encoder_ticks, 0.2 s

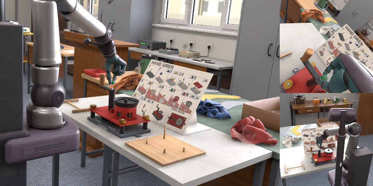R joints -13 -3 10 118 -1 28 2, 437 169 184, -1 0 -100, 94 35 -1, 6, tips 15 30 124, 16 57 125, 7 45 62, -10 42 56, -22 42 51. Torso joints 589. Base. Camera -405 -1067 489, 61 75 -23, 78 -61 8
1906,2015,2157,3393,2037,2365,2074,6,15,30,124,16,57,125,7,45,62,-10,42,56,-22,42,51,589,0,0,2048

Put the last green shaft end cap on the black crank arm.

1907,2017,2155,3392,2040,2364,2068,0,18,47,119,19,42,120,7,45,62,-11,43,56,-22,42,51,589,0,0,2048
